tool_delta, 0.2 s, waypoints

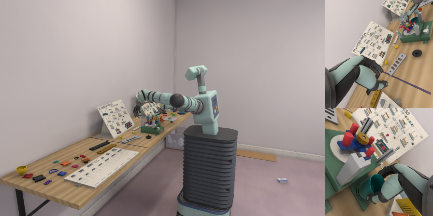R -64 628 2110, 0 100 0, -99 0 14, 48, tips 13 8 104, 20 69 105, 5 69 105. L -182 436 1623, 0 100 0, 62 0 -78, 23, tips 12 -22 105, 20 -57 105, 6 -57 105. Base. Camera 687, 0 22 97, 100 -1 0

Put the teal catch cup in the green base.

R501500504500500500485t501514499i500494500m500493498 L500500500500500500499t500500500m500500500
